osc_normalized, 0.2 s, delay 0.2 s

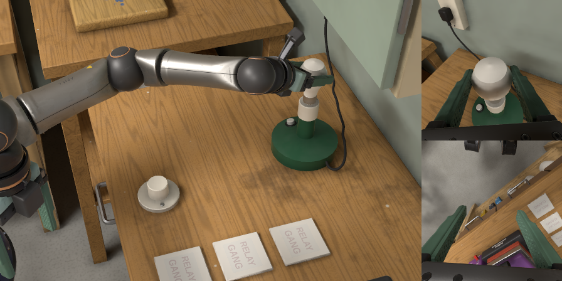R 346 24 321, 0 0 -100, 0 100 0, 80. L 514 698 214, 20 85 -49, 97 -23 0, 58. Camera 835 -333 1054, -35 63 -70, 88 47 -1

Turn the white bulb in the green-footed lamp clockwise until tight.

[0.000, 0.000, 0.000, 0.000, 0.000, 0.000, -1.00, 0.005, -0.009, -0.002, -0.001, -0.003, -0.494, -0.32]
